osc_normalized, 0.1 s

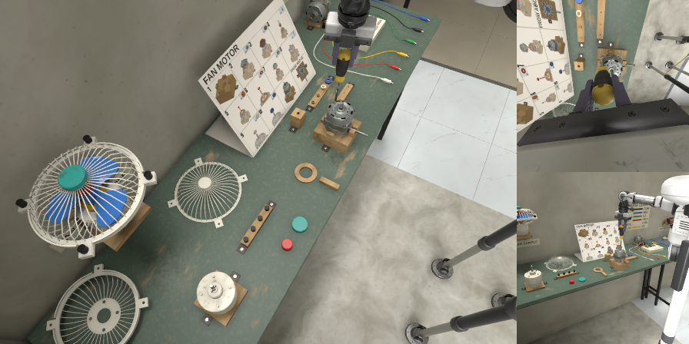R 779 -90 274, 1 0 -100, -96 -29 -1, 31. Base. Camera 563 596 913, 31 -39 -87, -84 -53 -6

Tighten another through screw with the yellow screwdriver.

[0.006, -0.001, 0.012, -0.005, -0.002, -0.350, 0.61, 0.000, 0.000, 0.000]
